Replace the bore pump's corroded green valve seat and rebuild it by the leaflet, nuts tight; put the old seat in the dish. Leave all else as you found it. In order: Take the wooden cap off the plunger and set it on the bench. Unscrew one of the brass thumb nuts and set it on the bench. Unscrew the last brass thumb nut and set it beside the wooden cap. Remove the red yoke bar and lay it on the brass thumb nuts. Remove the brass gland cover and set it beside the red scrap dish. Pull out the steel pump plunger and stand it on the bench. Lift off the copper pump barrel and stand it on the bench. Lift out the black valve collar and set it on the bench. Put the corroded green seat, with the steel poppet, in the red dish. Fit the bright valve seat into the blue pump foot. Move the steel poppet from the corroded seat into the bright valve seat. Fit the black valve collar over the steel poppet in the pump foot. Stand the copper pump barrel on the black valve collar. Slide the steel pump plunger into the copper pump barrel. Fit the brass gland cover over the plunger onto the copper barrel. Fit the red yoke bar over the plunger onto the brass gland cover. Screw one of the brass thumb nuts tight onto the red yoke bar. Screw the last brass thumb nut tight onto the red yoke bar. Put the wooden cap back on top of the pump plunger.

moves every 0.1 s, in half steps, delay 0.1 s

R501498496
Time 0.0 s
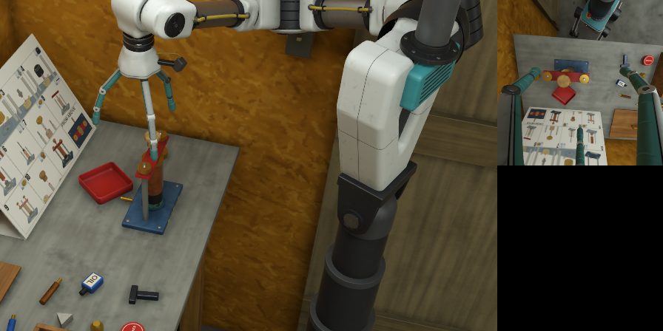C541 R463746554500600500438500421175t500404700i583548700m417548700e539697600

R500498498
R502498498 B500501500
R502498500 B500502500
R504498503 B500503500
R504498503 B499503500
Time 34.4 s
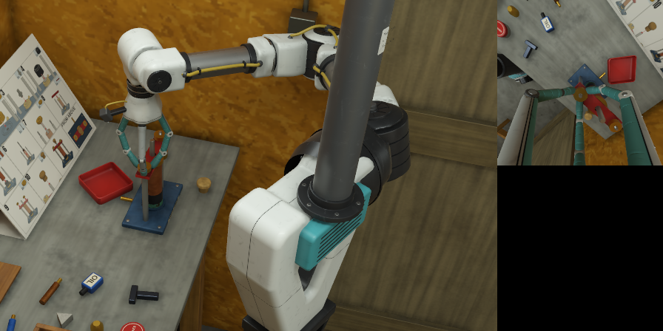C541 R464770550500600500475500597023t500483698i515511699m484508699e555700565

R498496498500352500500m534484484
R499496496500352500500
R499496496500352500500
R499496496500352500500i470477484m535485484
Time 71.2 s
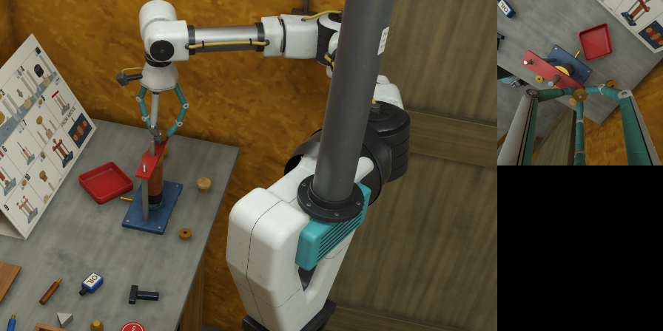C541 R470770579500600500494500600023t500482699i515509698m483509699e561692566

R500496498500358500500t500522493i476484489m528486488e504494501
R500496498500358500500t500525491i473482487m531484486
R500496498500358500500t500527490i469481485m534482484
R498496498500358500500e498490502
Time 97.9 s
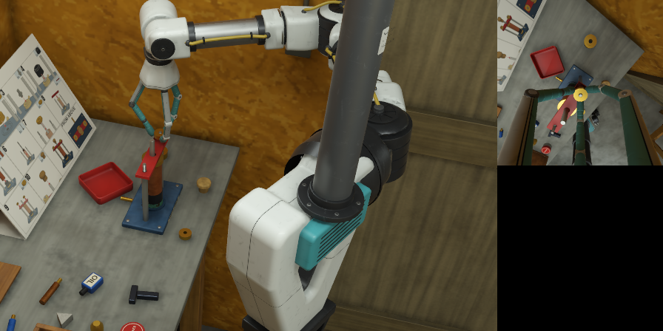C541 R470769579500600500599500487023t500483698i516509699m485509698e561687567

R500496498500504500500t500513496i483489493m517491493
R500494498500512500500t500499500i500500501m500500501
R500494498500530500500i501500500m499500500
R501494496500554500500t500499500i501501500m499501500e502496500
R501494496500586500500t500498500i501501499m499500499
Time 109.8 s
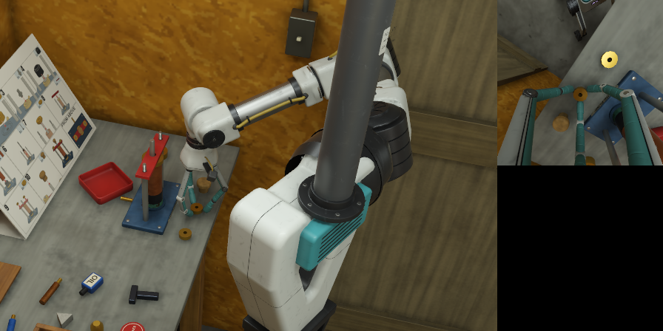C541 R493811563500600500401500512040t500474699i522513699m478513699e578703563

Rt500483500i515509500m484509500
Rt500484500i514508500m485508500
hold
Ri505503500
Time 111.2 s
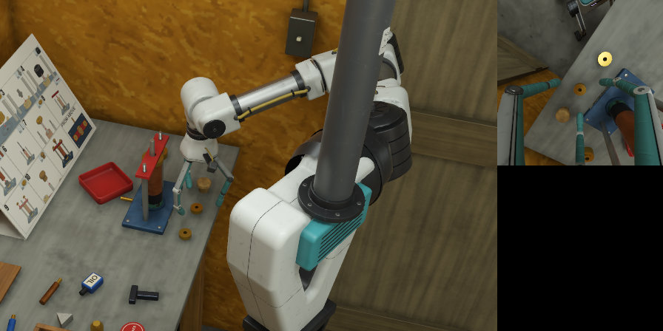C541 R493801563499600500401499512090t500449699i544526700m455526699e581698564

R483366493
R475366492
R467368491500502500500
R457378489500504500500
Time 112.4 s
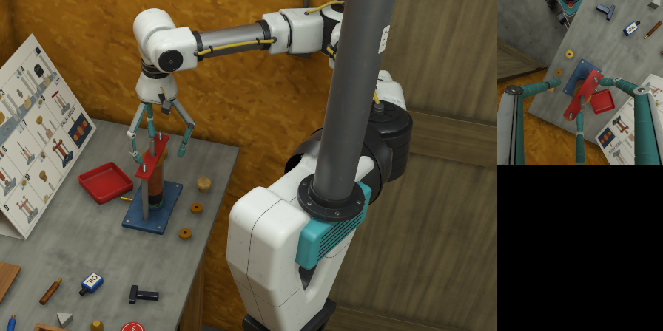C541 R468766559500600500402500520090t500449699i544526700m455526699e559688567

R494542497
R499528496
R501514496
hold
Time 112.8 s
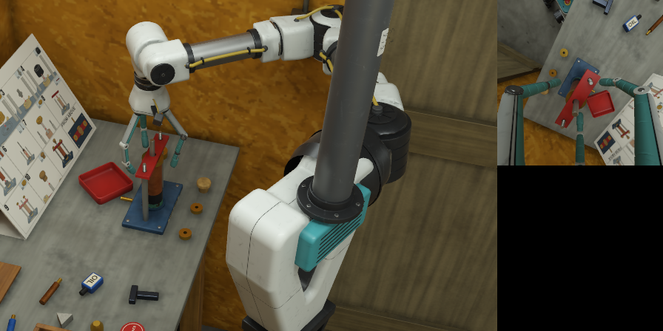C541 R467772559500600500402500520090t500449699i544526700m455526699e558691567

hold
hold
Rt500513500
Rt500509501
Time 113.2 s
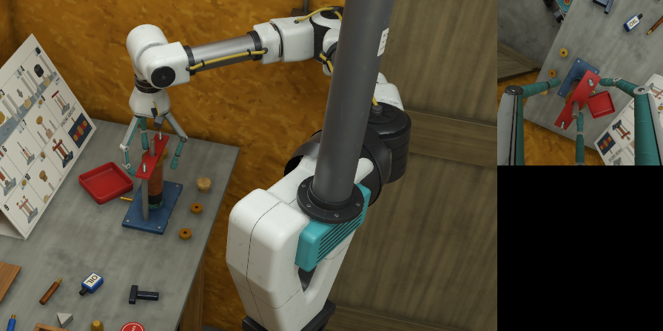C541 R467773559500600500402500520087t500453700i544526700m455526699e558691567

Rt500512500
Rt500511500
Rt500511500
Rt500510500
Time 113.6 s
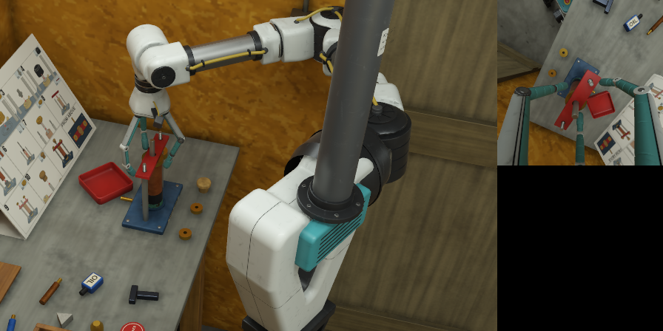C541 R467773559500600500402500520076t500469700i544526700m455526699e558691567

Rt500510500
Rt500511499
Rt500511499
Rt500511499
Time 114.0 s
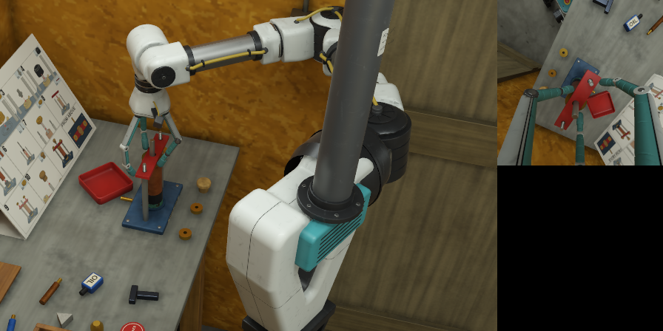C541 R467773559500600500402500520068t500482699i544526700m455526699e558691567

Rt500511498
Rt500512497
Ri500498500
R496498497i500497500
R498498498t500509498m501498501
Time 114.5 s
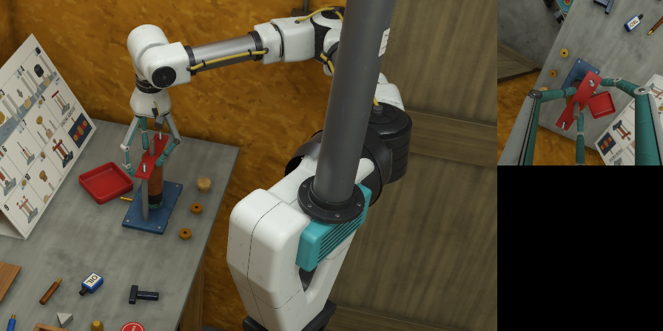C541 R467773559500600500402500520066t500486700i544527700m455527699e558691567

R505498497
R507492495m501498500
R507480495
R505468497
R502456498
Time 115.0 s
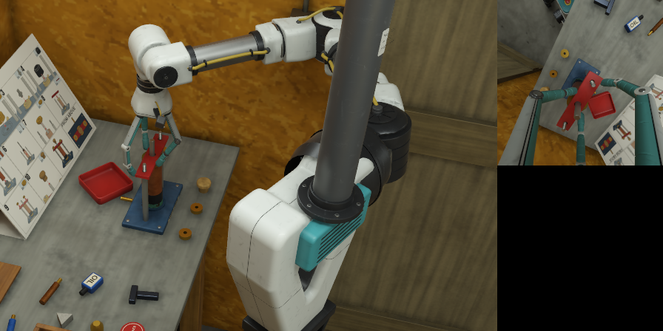C541 R468772559500600500402500520066t500487700i545528700m455528700e560690567

R501452496
R501452496
R501452496
R500450498
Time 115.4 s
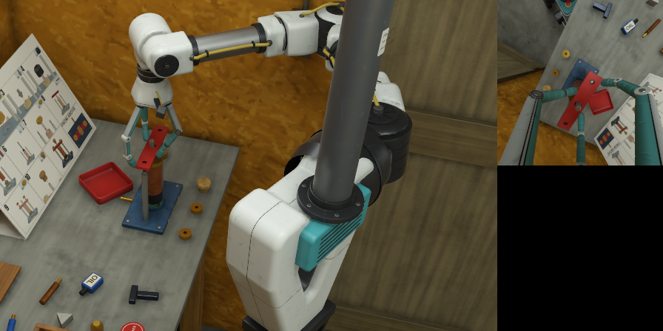C541 R468764559500600500402500520066t500488700i545528700m456529699e560687567

R503448496
R507446493
R525450484
R549460469e548482501
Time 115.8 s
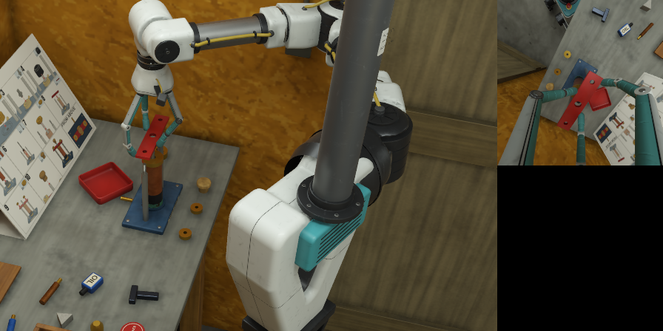C541 R469756558500600500402500520066t500488700i545528700m456529699e561684567

R571478460e567488500
R579494458e573494499
R575522459500502498500e571508497
R566552464e559518495
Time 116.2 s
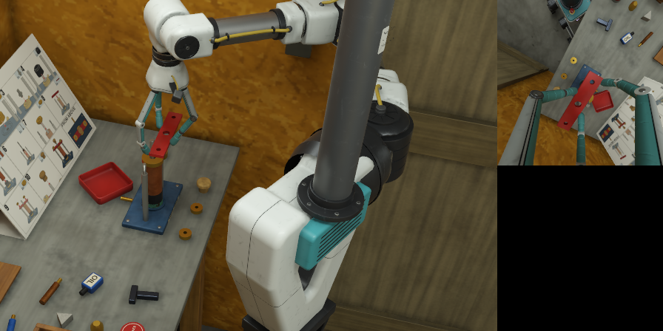C541 R481754552499600500402499520066t500488700i545528700m456529699e572683567

R553580468
R545606472
R536622477
R527630482
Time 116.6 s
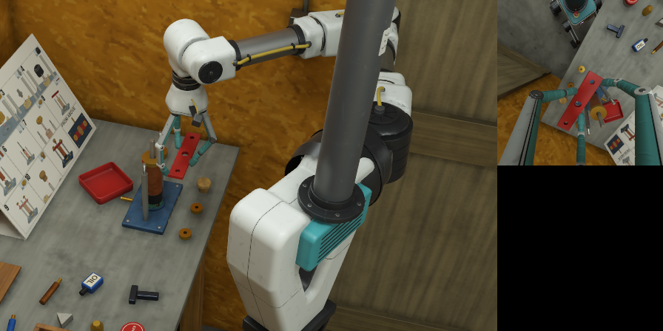C541 R488767548500600500402500521066t500488700i545528700m456529699e578689566

R520634487
R514634490
R509630491e499550492
R505618495e493544493
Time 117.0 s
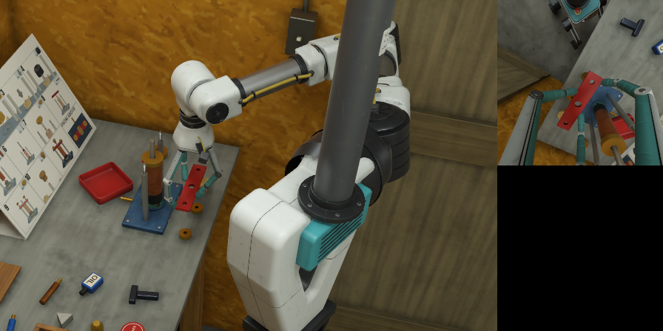C541 R491790546501600500402501521066t500488700i545528700m456529699e578698564

R503598494e493538493
R501572496e495526495
R500548498
R501530496
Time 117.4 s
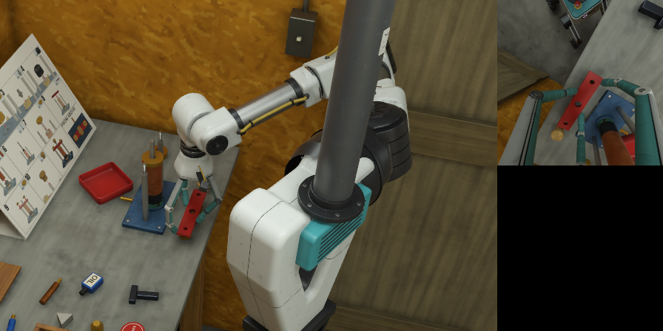C541 R492806546501600500402501521066t500488700i545528700m456529699e576703564

R500516498
hold
hold
hold
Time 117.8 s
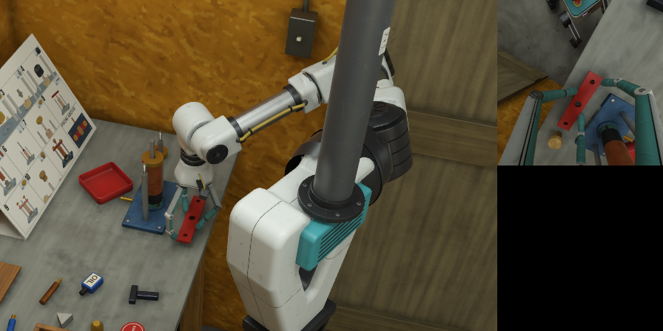C541 R492809546500600500402500521066t500488700i545528700m456529699e576704563

Rt500492499i505503500m495503500
Rt500495498i509505500m491505500
Rt500495498i511507500m489507500
Rt500491500i503501500m497501500
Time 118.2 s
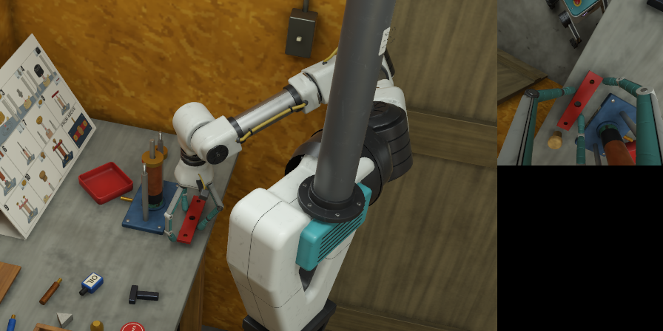C541 R492809546500600500402500521083t500482698i553533700m447534700e576704563

Rt500490502i498497500m502497500
Rt500494502i496496500m504495500
Ri497497500
hold
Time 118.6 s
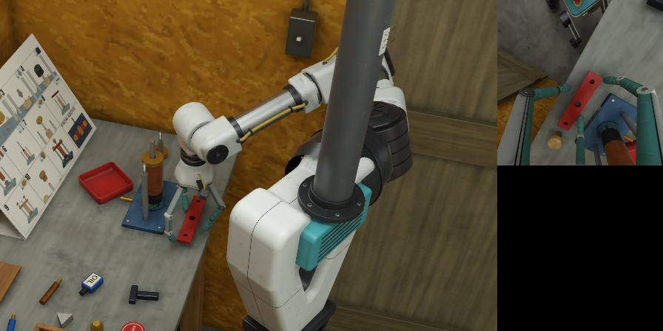C541 R492809546500600500402500521083t500473700i550529700m449530700e576704563

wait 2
R500488498t500489500i496497500m505497500
R501474496i491494500m509494500
R501450496i490494500m510493500
R501428496i490494500m510494500
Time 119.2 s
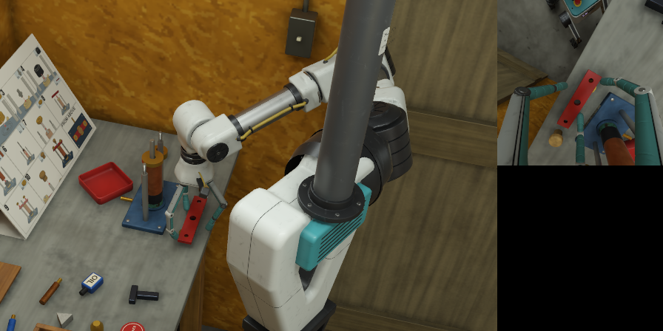C541 R492806546500600500402500521077t500463700i542524700m458524700e576703564

R498402500i490494500m510494500
R496382499t500505499i495497499m505497499
R491368503t500501500i499500500m501499500
R487364506500500500500t500501500i497499500m502499500e509444507
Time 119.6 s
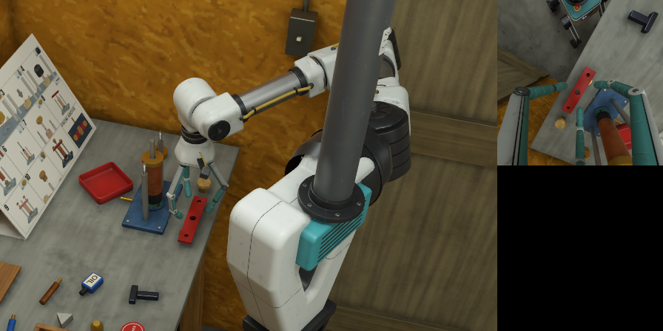C541 R491788546500600500402500521063t500465699i534520699m466520699e579697565

R482364511t500497500i498499500e501440508
R475364516
R466372521t500499500
R455382528
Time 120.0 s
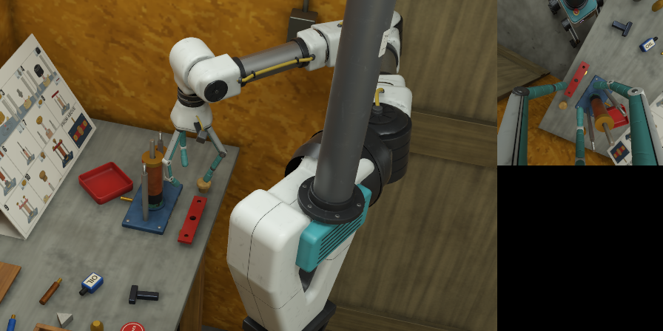C541 R488767549499600500402499521062t500462699i532519699m468519699e578687566

R448410535
R441442540
R434482547
R430516550
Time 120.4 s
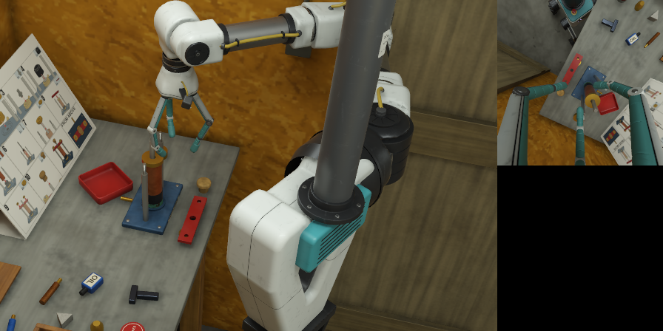C541 R479755556500600500402500521062t500463699i532519699m468519699e569684567

R432552548
R443578540e452532497
R462588526e464530497
R478580515e478528497
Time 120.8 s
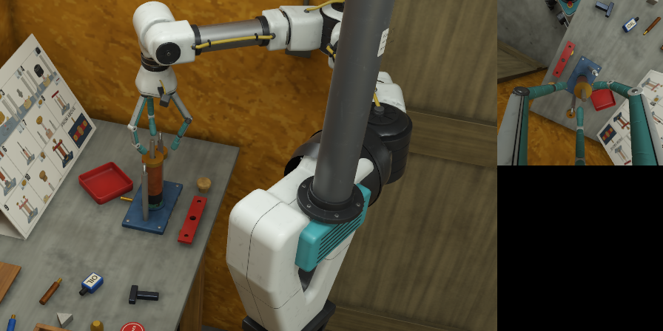C541 R469766564501600499402501521062t500463699i532519699m468519699e560688567

R491562505e494528497
R498542500e500522498
R500522498
hold
